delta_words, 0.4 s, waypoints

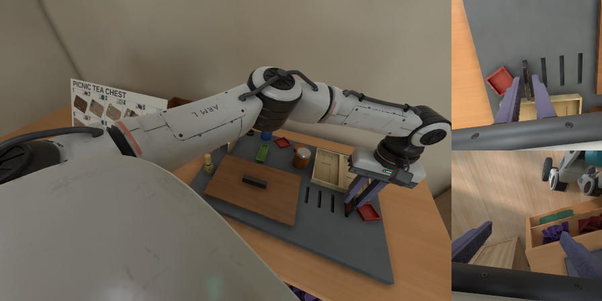R 366 229 -229, 0 100 0, -66 0 76, 128. L 368 463 278, 0 100 0, -92 0 39, 21. Base. Head 49 44. Camera 531, 0 69 72, 100 0 0

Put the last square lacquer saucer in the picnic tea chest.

R right 0 L down 2 tipaway 0 close 21 B500500500
